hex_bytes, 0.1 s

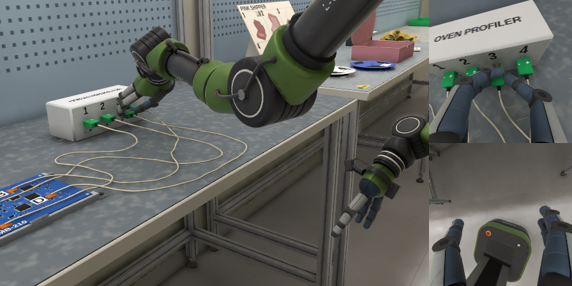R 291 508 855, -39 92 2, 64 26 72, 126, tips 0 -75 146, 12 74 147, -12 74 147. L -217 278 1046, -63 65 43, 71 24 67, 9, tips 0 14 144, 12 -4 143, -12 -21 147. Camera 1190, -1 33 94, 100 3 0

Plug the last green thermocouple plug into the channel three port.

7FC8007FD80080080000080080080080080080080080080082180881880A80E800FFF8007DA7F380081D7FC8008267F2
